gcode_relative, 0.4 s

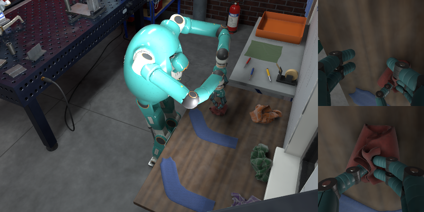R 420 -21 828, 11 0 -99, 97 -21 11, 7, tips 0 -13 145, 12 12 146, -12 12 146. L 377 104 896, 0 0 -100, 96 -26 0, 49, tips 0 34 145, 12 -33 147, -12 -32 147. Base. Camera 650 -1306 2078, -33 64 -70, 91 42 -4

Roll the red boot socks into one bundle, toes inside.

T1 G91 G1 X-5.0 Y0.9 Z0.5 A0.0 B1.7 C0.0 S29.4
T1 M100 (thumb) 0.0 -3.9 -0.4
T1 M100 (index) 0.0 9.8 -0.6
T1 M100 (middle) 0.0 10.0 -0.3
T2 G91 G1 X0.0 Y0.0 Z0.0 A0.0 B0.0 C0.0 S49.4
